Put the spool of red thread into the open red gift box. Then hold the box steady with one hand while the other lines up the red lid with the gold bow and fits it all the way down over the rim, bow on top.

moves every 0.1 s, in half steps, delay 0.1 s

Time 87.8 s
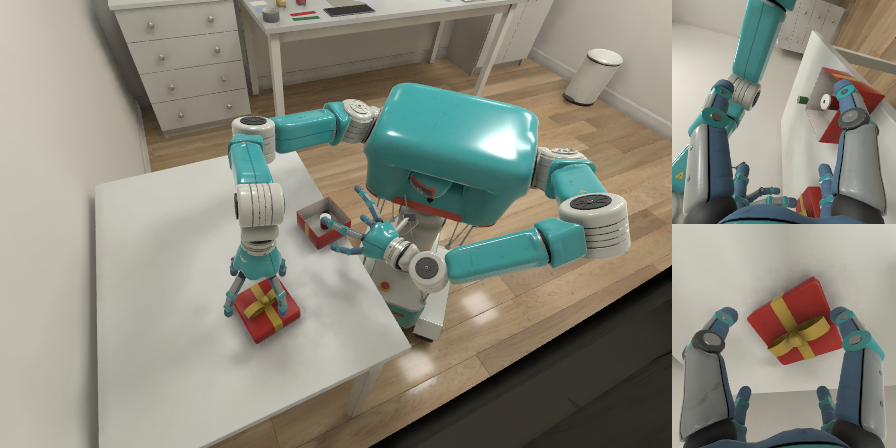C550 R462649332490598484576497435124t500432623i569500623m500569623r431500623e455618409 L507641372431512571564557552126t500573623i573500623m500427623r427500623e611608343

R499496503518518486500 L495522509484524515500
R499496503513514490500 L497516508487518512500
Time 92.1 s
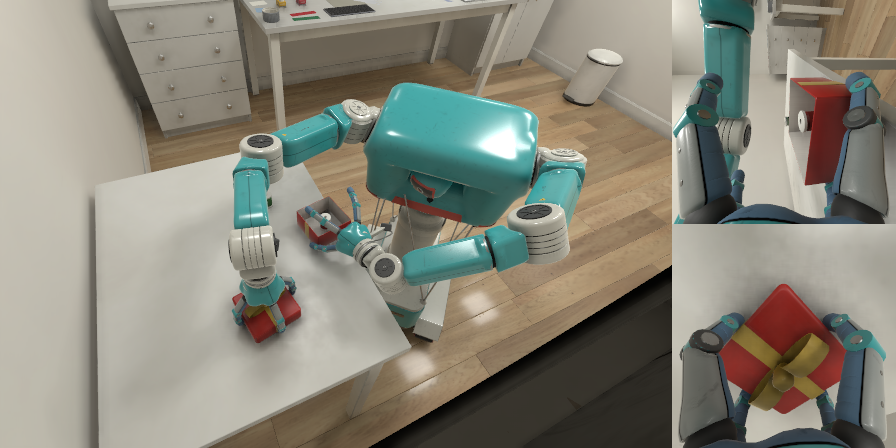C550 R465666332500600500557500418107t500439623i560500623m500560623r440500623e459626403 L499654385444514582564570532126t500582618i581500618m500419619r417500617e596619348

Rt500504501i490500501m500491501r511500501 Lt500492503i491500503m500510504r512500505
Rt500510501i482500501m500484501r518500501 Lt500487506i484500506m500518506r520500508
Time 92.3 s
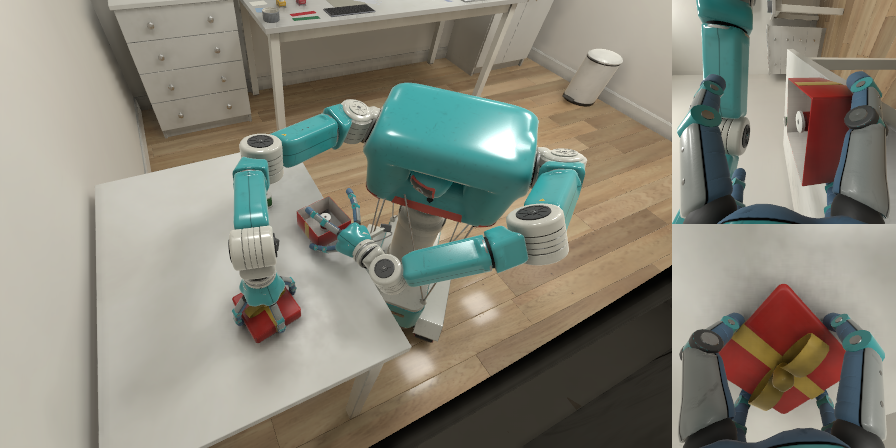C550 R465666332500600500557500418108t500439623i560500623m500560623r440500623e459626403 L499655385444514582564570532126t500582618i579500619m500422620r418500618e595620348

Rt500513501i479500501m500480501r521500501 Lt500487506i484500506m500517506r518500507
Lt500493503i494500502m500507502r511500504
